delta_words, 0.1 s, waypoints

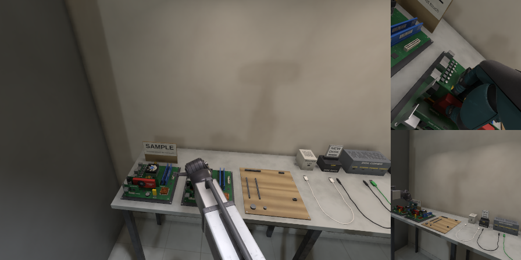R 6 703 651, 2 100 -1, 11 0 99, 9, tips 15 37 121, 23 61 122, 6 61 123, -8 29 64, -17 31 56. Base. Camera 782, 0 52 85, 100 0 0

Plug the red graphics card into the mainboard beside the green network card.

R down 5 tipaway 0 close 9t510548461i496468485m497468479r500500499l500500501
